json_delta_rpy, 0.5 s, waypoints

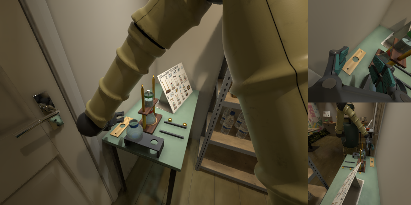R 644 174 865, 83 -5 -56, -5 -100 1, 70. Head -3 33. Camera 139 -4 1273, 84 -4 -54, -5 -100 0

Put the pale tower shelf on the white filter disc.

{"arm": {"position": {"x": 27.2, "y": 24.9, "z": -98.6}, "rotation": {"roll": 0.4, "pitch": -0.6, "yaw": -20.0}}}
